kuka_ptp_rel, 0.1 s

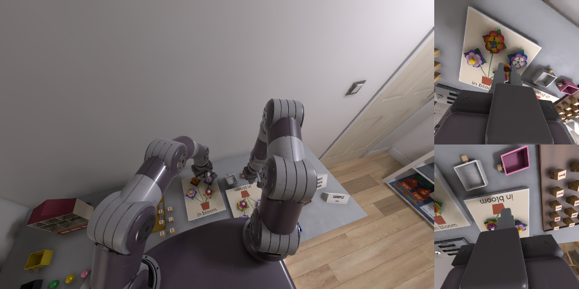R joints 24 27 36 110 -1 7 -21, 330 -308 111, -1 0 -100, -3 -100 0, 0. L joints -36 43 35 68 -1 35 51, 430 -73 105, 0 1 -100, 25 -97 -1, 14. Torso joints 815. Base. Head -17 50. Camera 16 -25 866, 62 -19 -77, -30 -96 0

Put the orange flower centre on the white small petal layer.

R: PTP_REL {A1 -0.03, A2 -0.02, A3 0.01, A4 0.02, A5 -0.02, A6 -0.01, A7 0.05}
L: PTP_REL {A1 -0.78, A2 1.77, A3 -0.89, A4 -1.74, A5 0.14, A6 0.88, A7 -0.74}
L: GRIP(0.0)
